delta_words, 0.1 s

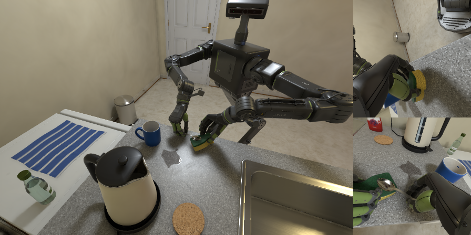R 37 530 551, 28 93 -25, -68 0 -73, 6, tips 15 37 124, 24 57 125, 6 58 125, -10 42 57, -22 41 52. L 141 515 511, -52 81 -28, 15 -24 -96, 35, tips 15 -18 125, 21 -68 126, 4 -66 126, -13 -59 121, -27 -60 109. Camera 559, 0 62 78, 100 0 0

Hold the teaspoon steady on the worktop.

R right 0 tipaway 0 close 6t501506498i499497499m499497499r500500500l501500500 L right 0 close 15t500492499i500505499m500504499r500500500l500499500
